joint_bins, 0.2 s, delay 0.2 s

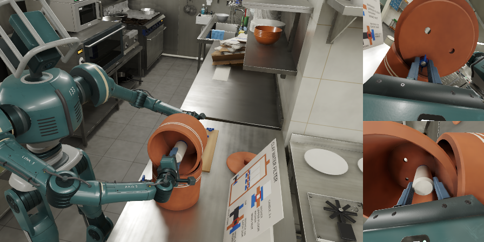R joints 71 -3 -92 47 -10 57 -27, 469 219 219, -32 94 -8, 24 0 -97, 49. L joints 2 57 -5 80 -27 78 -71, 434 337 211, 31 -95 6, -85 -25 46, 21. Torso joints 489. Base. Camera 923 -566 919, -42 75 -51, 86 51 4

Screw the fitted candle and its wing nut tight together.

128 128 128 128 128 128 128 91 127 125 132 128 125 130 113 1 128 128 128 128
